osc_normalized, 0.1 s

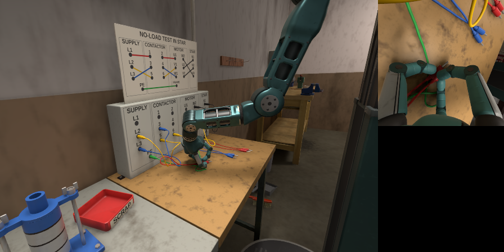R 407 36 7, -28 -44 -85, -96 12 26, 10, tips 0 -19 137, 0 0 130, -18 10 136. Base. Camera 47 667 381, 56 -79 -27, -82 -57 -4

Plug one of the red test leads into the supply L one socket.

[0.000, 0.000, 0.025, 0.000, 0.000, 0.000, 1.00, 0.000, 0.000, 0.000, 0.000, 0.000, 0.000, 0.000, 0.000, 0.000, 0.000, 0.000, 0.000]
